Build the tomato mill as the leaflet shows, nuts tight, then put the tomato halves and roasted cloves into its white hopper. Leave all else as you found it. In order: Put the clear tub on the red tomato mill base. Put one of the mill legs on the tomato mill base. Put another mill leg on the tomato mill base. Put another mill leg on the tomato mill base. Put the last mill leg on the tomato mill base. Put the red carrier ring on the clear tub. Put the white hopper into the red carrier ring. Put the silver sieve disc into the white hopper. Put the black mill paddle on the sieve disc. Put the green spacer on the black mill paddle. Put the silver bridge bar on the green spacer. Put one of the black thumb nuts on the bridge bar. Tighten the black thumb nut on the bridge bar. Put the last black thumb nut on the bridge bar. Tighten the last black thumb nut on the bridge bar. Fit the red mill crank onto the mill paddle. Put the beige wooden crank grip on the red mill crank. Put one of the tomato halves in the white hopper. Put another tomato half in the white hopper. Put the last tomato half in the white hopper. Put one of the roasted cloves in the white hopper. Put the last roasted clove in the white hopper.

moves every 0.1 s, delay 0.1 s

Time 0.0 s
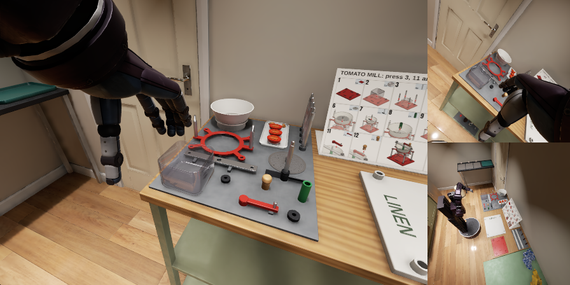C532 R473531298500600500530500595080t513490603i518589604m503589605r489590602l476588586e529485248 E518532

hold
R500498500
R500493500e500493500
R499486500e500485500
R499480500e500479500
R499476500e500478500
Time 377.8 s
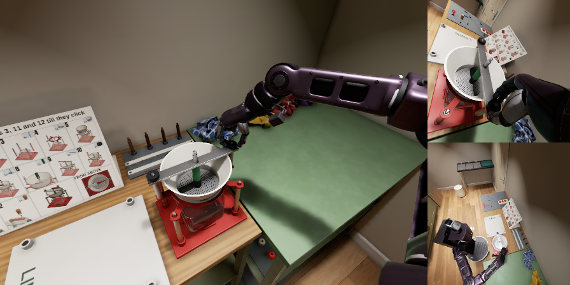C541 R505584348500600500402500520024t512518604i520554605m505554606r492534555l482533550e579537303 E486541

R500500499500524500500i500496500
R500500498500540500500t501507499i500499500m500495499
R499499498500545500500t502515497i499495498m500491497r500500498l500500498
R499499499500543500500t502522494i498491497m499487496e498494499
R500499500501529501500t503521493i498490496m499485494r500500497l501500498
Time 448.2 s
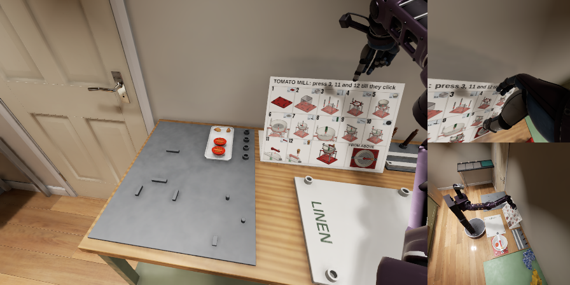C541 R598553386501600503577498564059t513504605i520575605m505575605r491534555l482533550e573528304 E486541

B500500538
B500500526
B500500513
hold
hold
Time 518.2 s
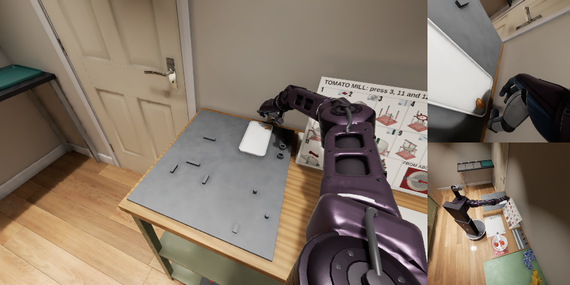C542 R551619418528592529427500569017t514519591i514560591m505536562r492534555l482533550e558560326 E463542

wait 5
R499498498
hold
hold
hold
R499505498500497500500
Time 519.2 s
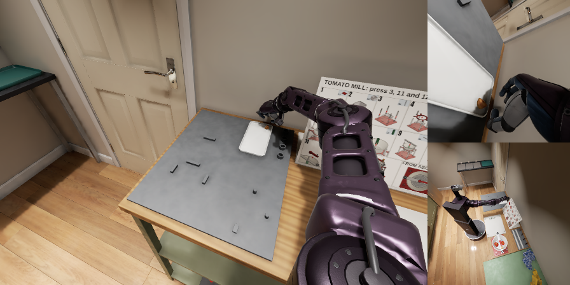C542 R551619418528592529427500569017t514519591i514560591m505536562r492534555l482533550e558560327 E463542

R498511497501494500500
R497516499500495500500
R496517501
R493514504
R492508504
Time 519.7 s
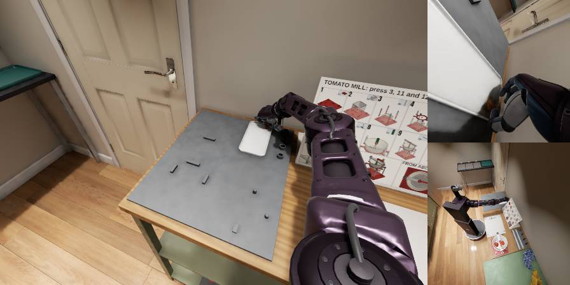C542 R549627419526592531423500564017t514519591i514560591m505536562r492534555l482533550e554566328 E463542

R493504502
hold
hold
Rt501505500i501495501
hold
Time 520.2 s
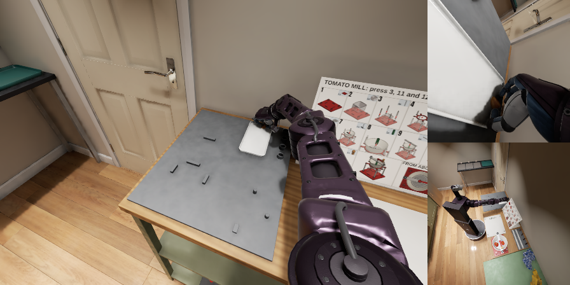C542 R548628420526592531423500564016t514520591i514559591m505536562r492534555l482533550e547570330 E463542

hold
Ri500495500
Rt500501500i500494500
Rt500501500
Rt500503500i501494500
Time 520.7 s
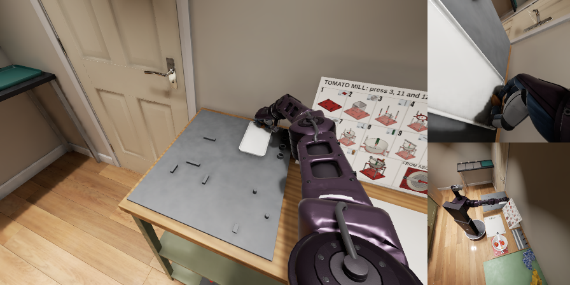C542 R548628420526592531423500564007t514524591i515551592m505536562r492534555l482533550e547570330 E463542

Rt500503500i501494500
Rt500504500i500496500
Rt500501499i500498498l501500499
R500498497t501503497i501496496m500500498r500500498l501500498
R500494498m500500497
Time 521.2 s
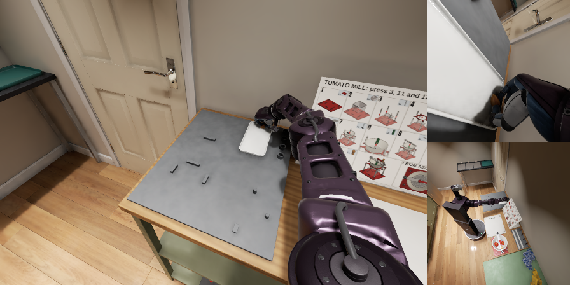C542 R548628420526592531423500564003t514526590i515547592m505536562r492534555l482533550e548569330 E463542

R499489498t501505498i501495498r500500497l501500498
R498484498t500504499i500496499m500500497l500500498
R498479496501499499500t500502500i500497500m500500497r500500498l500500498
R490472490501495499500
R481466483500490500500t500503499r499501499l500501499
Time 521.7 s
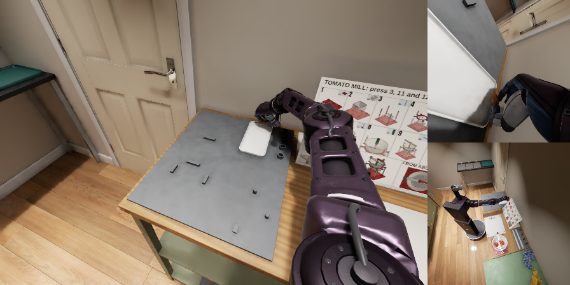C542 R546619419526591532421500562002t515526591i515546592m505536557r492534551l482533547e556562328 E463542

R473464476500485500500t500504499i501497499
R468465473500482499500
R465466471500481499500t500504498i501496498
R464467471500481500500t500504499i500496498m500501500
R464467471500481500500t500503499i500497498m500501499r500501499l500500499
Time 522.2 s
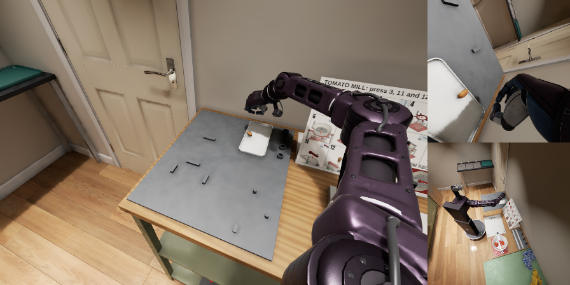C542 R530601406516590540406501535000t515530589i516543591m505536557r491534551l482534546e568554321 E463542

R465467471500481499500t500503501i500499501m500500506r500499505l500499504e504491495
R464467472500481499500t500503501e501490499
R465467472500481499500t500503501e498491501
R465467472499481499500t500504500
R464467472499480500500t500500499i500499499
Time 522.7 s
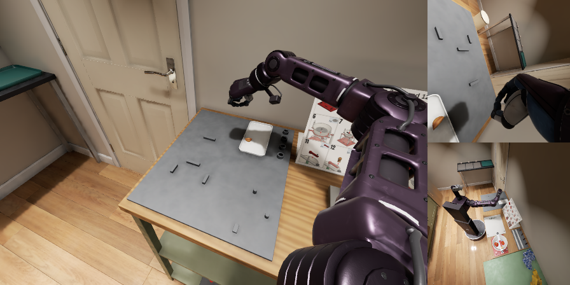C542 R511584392504590544400503502000t515533591i516543592m505536562r491533556l482533550e569549320 E463542

R464467472500480500500t500503498i500496497m500500499r500500499l501500499
R464467472500481499500t501504498i501495497m500500497r500500497l501500498
R464467472500481499500
R465467473500481499500m500500497l501500498
R466467473500481499500m500500497r500500498l500500498e480482509
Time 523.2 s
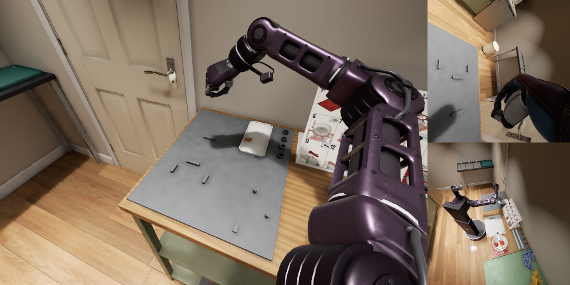C542 R494568379491590543405504470000t515533590i517542591m505536560r491533553l482533548e564545323 E463542

R467470475500483499500r500500498
R473475479500486500500m500500497r500500498l500500498
R480482484499489500500r500500498l501501498
R490490492m500500498r500501498
Rm500501498l500501499
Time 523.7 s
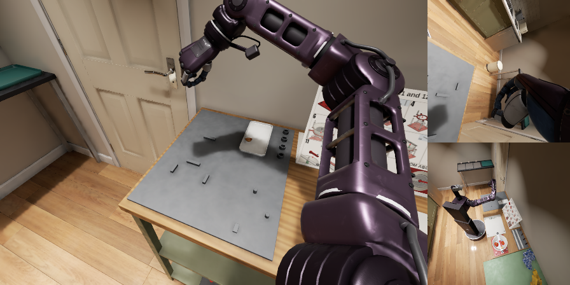C542 R480555368481590539416505447000t515534590i517542591m505536556r492533550l482533545e555537327 E463542

Rr500501499l500501499
R500500498r500501499
Rl500501499
Rr500501499
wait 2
R499500499
R499500500
hold
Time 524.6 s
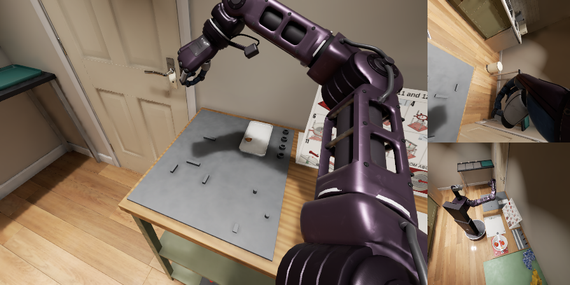C542 R480555368481590539415505447000t515534590i517542591m505537554r492535548l482535544e554537327 E463542

hold
hold
B501501496
B504504482
B509507464
B513510448
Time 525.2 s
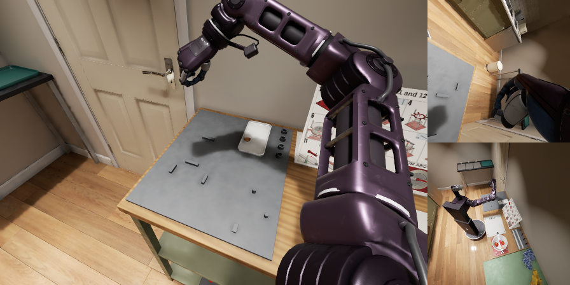C542 R480555368481590539415505447000t515534590i517542591m505537554r492535548l482535544e555537326 E463542

R499500499 B515511440
B515512439
B514511445
B510508457
B506504476
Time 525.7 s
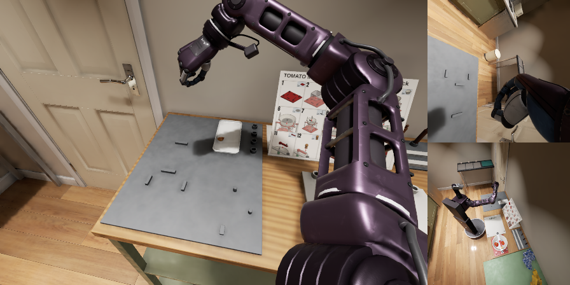C542 R480555368481590539415505447000t515534590i517542591m505537554r492535548l482535544e555537326 E463542

hold
hold
hold
hold
hold
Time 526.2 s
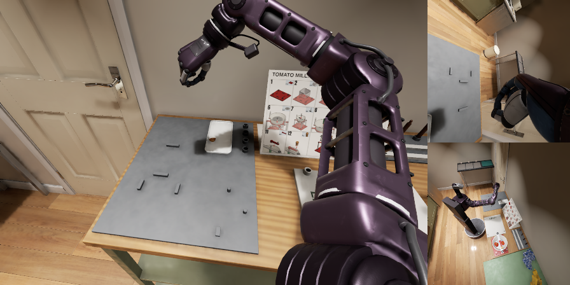C542 R480555368481590539415505447000t515534590i517542591m505537554r492535548l482535544e554537327 E463542

hold
hold
R501505501499505501500t500502498i500498498
R502510503498510501500t499496500i499506500m500499503r500500502l500500501
R503515506497514502500t499488500i498515500m500500505r500499505l501498504
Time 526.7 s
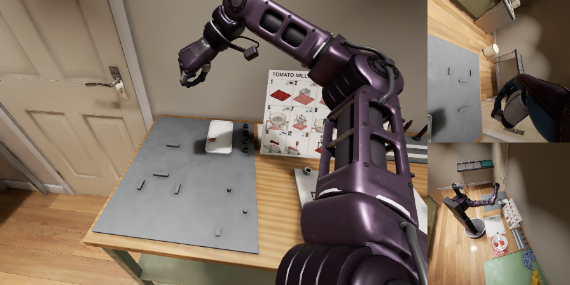C542 R481557369483591539412504453000t514533590i516543591m505537555r492535549l482535544e555538327 E463542

R503517507496517503500t500486502i498517501m500500505r500499504l501498506
R503518507496518503500m500500505
R503519507496518503500t500494500i499506500m500500504r500500502
R503519507496518503500l500500501
R503518508497518503500r500500502
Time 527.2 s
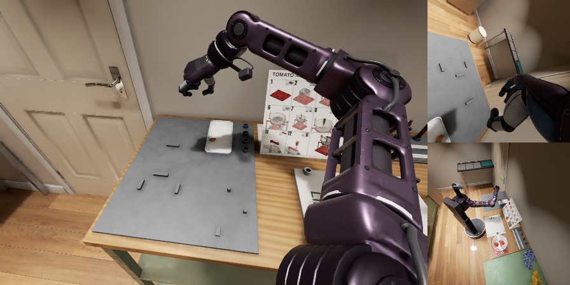C542 R483568373490593536401496483016t514519591i514560592m505537562r492534554l483533550e560542325 E463542

R503518508497518502500
R503519507496518502500
R503519507496518503500
R503518507496518503500
R504518508496518503500e502501499
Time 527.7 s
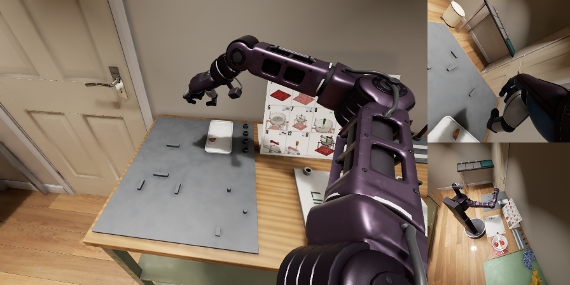C542 R485578378498595531402492518017t514519591i514560591m505537562r492534555l482533550e562546324 E463542

R503518508497518503500
R503518508497518502500
R503519508496518502500
R504519508496518503500
R504518508496518503500
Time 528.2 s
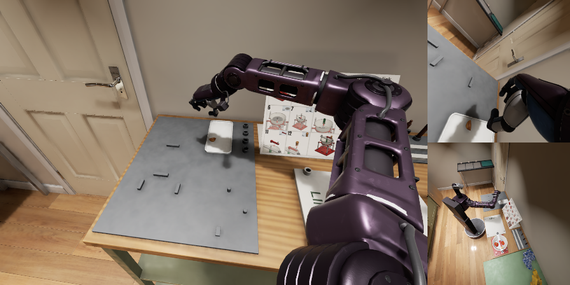C542 R487588383502597524414490549017t514519591i514560591m505537562r492534555l482533550e562547325 E463542

R504519508496519502500
R503518508497518502500
R503518508497518503500
R504518508496518503500
R504519508496518503500
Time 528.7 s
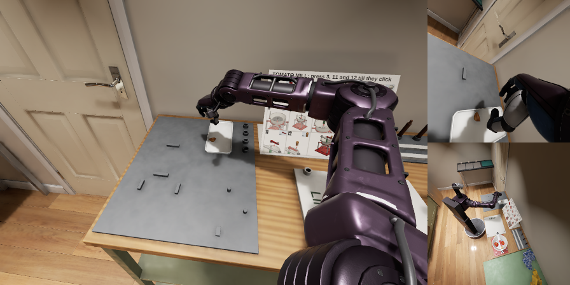C542 R489598387504599515436491576017t514519591i514560591m505537562r492534555l482533550e559549327 E463542

R503519507496518502500
R503519507496518502500e488501506
R504518508497518502500
R504518509497519503500
R504519508496519503500
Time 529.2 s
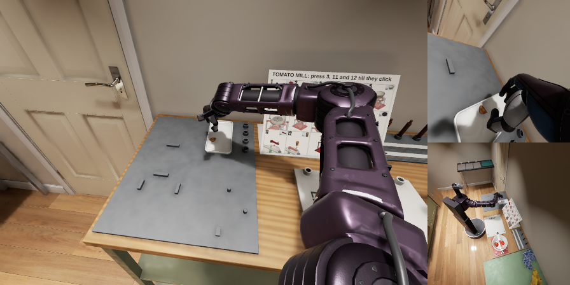C542 R492609392503600507465495594017t514519591i514560591m505537562r492534555l482533550e553551330 E463542

R504518507496517502500
R503517507497516502500
R503517505498513502500
R502515503499508501500
R501509500
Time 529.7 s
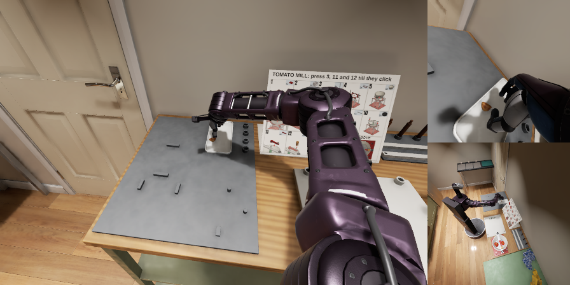C542 R493619395500600500490500600017t514519591i514560591m505537562r492534555l482533550e547554332 E463542

R499503499500501500500
hold
R500499499
R500499499500500500500
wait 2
R500500499500497500500
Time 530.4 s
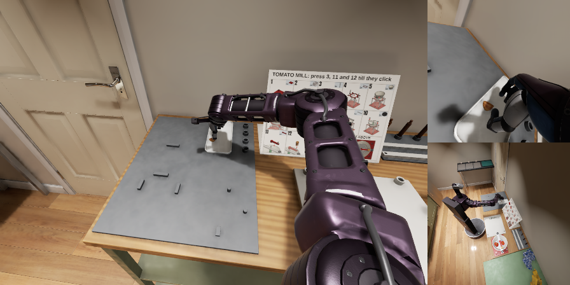C542 R493620396500600500491500600017t514519591i514560591m505537562r492534555l482533550e546555332 E463542

R500501499500493500500
R500502499500491500500
R499502500500491500500
R499502500500491500500
R500503499501492500500
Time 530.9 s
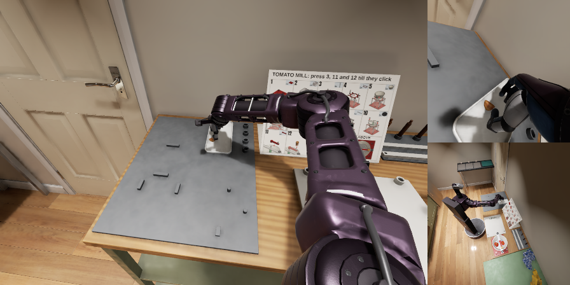C542 R493621396500600500478500598017t514519591i514560591m505537562r492534555l482533550e548555332 E463542

R500509499500494500500
R500514499500496500500e497503501
R499516499500498500500
R499514499
R500509498
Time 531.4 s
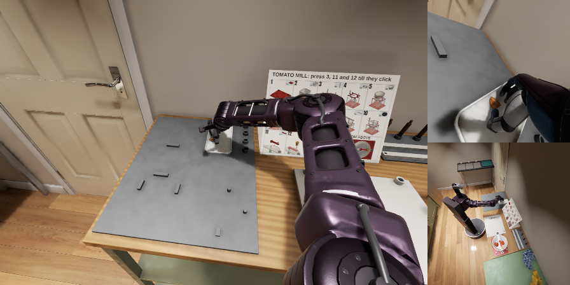C542 R493628396500600500470500595017t514519591i514560591m505537562r492534555l482533550e547558332 E463542

hold
R500499499
Rt500505500i500495500
hold
hold
Ri501495500
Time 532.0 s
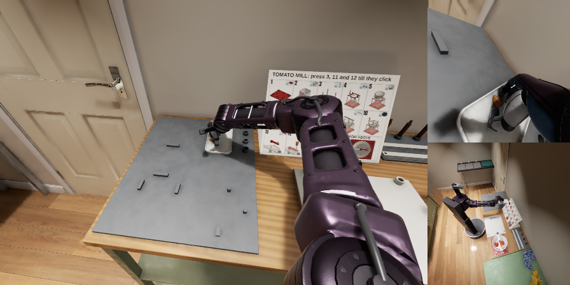C542 R493629396500600500470500595011t514522591i514556591m505537562r492534555l482533550e546558332 E463542

Rt501501500i501495500
Rt501502500i501495500
Rt500503500i500495500
Rt500502500i500499500
Rt500501499i500498499m500500499
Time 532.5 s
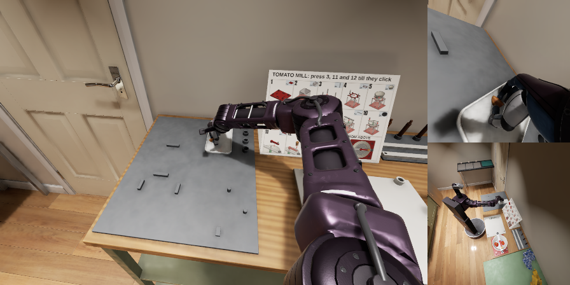C542 R493629396500600500470500595006t514525591i515551592m505537562r492534555l482533550e546558332 E463542

Rt501503498i501496498m500500497r500500498l500500498
hold
Rt501504498i501495498m500500497r500500498
R500499499t500504499m500500497r500500498l500500498
R500495499r500500498
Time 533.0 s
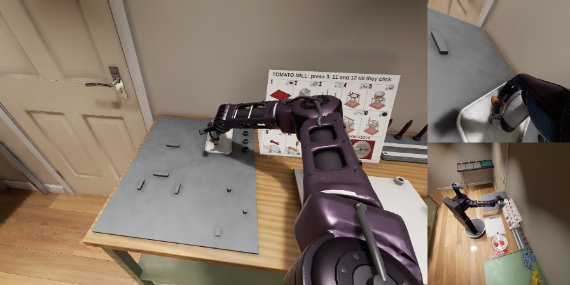C542 R493629396500600500470500595005t515525590i515550591m505537559r492534553l482533548e546558332 E463542

R500490499m500500497r500500498l501500498
R499486499t500505498r500500498l501501498
R500482499
R504474500500502500500m500500498r500501498
R508465503500505500500
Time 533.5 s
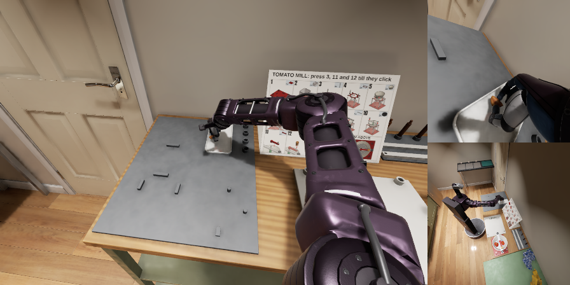C542 R493624396500600500470500595005t515525591i515549591m505537556r492534550l483534545e548556331 E463542

R515459507501510500500l500500499
R520457510501513500500e507484497
R523456512500515500500
R523456512500515500500
R522457512501515500500
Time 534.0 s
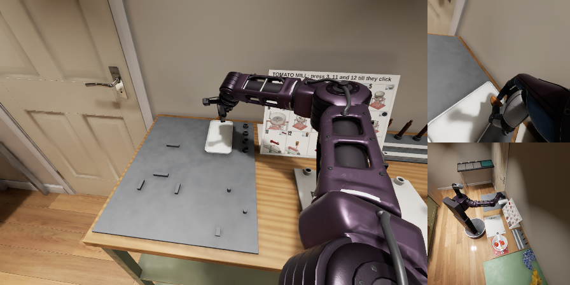C542 R503600402499600501491499600005t515525591i515549592m505537554r492535549l482534544e553548329 E463542

R522456512501515500500
R522456512501515500500
R523456512501515500500
R522457512501515500500e489482501
R522457512501515500500e484479503
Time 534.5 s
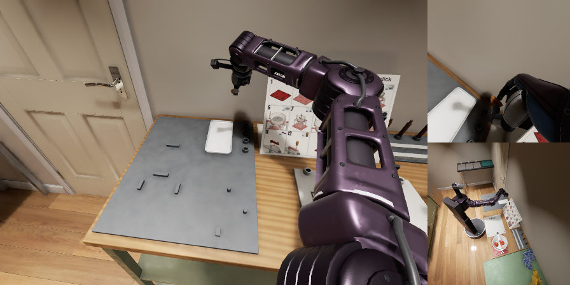C542 R516577409499600502519498598005t515525590i515549591m505537554r492535549l482534544e550540329 E463542

R521457511500515499500e479477501
R520460510501514499500e477479502
R516467508501511500500
R512476506501508500500
R506487503501505499500
